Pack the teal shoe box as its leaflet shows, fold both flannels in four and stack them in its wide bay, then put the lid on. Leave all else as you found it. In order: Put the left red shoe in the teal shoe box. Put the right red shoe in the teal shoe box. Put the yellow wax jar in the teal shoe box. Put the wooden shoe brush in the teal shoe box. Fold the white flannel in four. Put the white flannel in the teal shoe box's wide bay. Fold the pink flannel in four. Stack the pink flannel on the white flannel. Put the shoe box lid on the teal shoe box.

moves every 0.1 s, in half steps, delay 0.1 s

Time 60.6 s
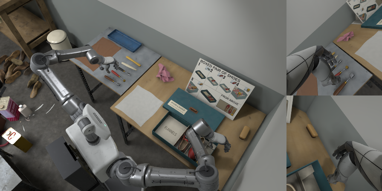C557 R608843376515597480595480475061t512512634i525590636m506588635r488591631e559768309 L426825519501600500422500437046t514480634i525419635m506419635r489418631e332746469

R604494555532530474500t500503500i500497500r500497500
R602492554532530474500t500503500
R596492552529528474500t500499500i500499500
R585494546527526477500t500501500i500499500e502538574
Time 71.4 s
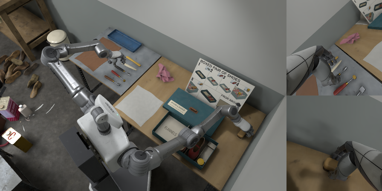C557 R661866411530595505566483427041t514522634i525580635m506580636r489580632e553828381 L438825533501600500422500437046t514480634i525419635m506419635r489418631e345746482

Rt500503499i500498499m500499499r500499499
Rt501515496i499495498m500499498r500497499
Rt502525493i499491497m500497498r500496499
R498490496t502527492i499487497m500494498r500497499
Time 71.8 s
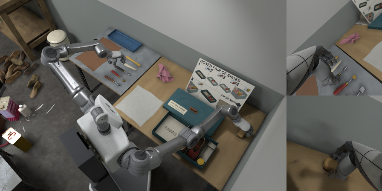C557 R661866411530595505566483427036t514524634i525577635m506576635r488576632e553828381 L438825533501600500422500437046t514480634i525419635m506419635r489418631e345746482

R498474496t502526493i499485497m500492498r500496499
R500452497t502526493r500495499
R500432497t502526493r500496499
R498418499t502526493
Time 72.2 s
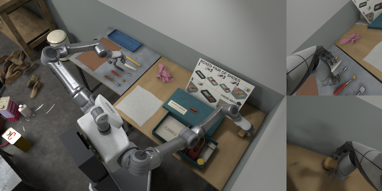C557 R661859411531595505566483427035t514525634i525576635m507576635r488576632e554826381 L439825533501600500422500437046t514480634i525419635m506419635r489418631e344746482

R497412498t502526492r500496499
R498420496t502526492
R498438496t502526492
R500462497t502526493
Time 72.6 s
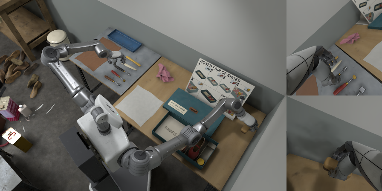C557 R661844411531595506566483427035t514525634i525576636m507576635r488576632e556822382 L438825533501600500422500437046t514480634i525419635m506419635r489418631e345746482

R500482497t502526493i498486496
Rt502526493
Rt502526492
Rt502526493
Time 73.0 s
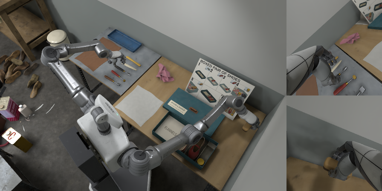C557 R661839411530595505566483427035t514525634i525576635m507576635r488576632e556819382 L438825533501600500422500437046t514480634i525419635m506419635r489418631e344746482

Rt502527493e505496494
Rt502526493e511498478
Rt502526493e520494470
Rt502527492e522490467
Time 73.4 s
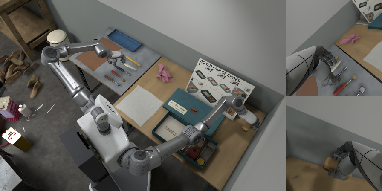C557 R661839411531595505566483427035t514525634i525576635m507576635r488576632e559820378 L438825533501600500422500437046t514480634i525419635m506419635r489418631e344746482

Rt502527492e521488466
Rt502527492e522484464
Rt502527493e522478467
Rt502526493e521474468
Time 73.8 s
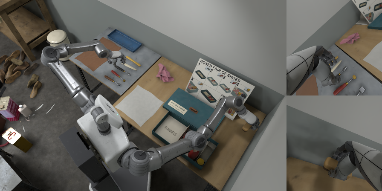C557 R661839411531595505566482427035t514525634i525576635m507576635r488576632e564817370 L438825533501600500422500437046t514480634i525419635m506419635r489418631e344746482

Rt502527492e521470468
Rt502527492e521464468
Rt502527492e519460472
R499494494t502526492e518454476
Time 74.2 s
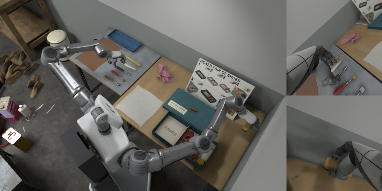C557 R661839411531595505566482427035t514525634i525576635m507576635r488576632e567813364 L438825533501600500422500437046t514480634i525419635m506419635r489418631e344746482

Rt502526492e516452479
Rt502526492e512450484
Rt502526493e510446490
Rt502526493e508444496
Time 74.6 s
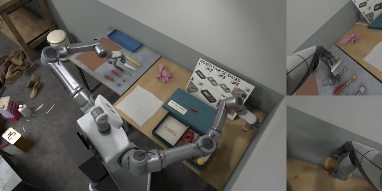C557 R661839411531595505566482427035t514525634i525576635m507576635r488576632e572800357 L438825533501600500422500437046t514480634i525419635m506419635r489418631e344746482

Rt502526493e506442502
R498496499t502526492e501442506 Le502506507
Rt502527492e498442509
Rt502527492e495444516 Le502506507
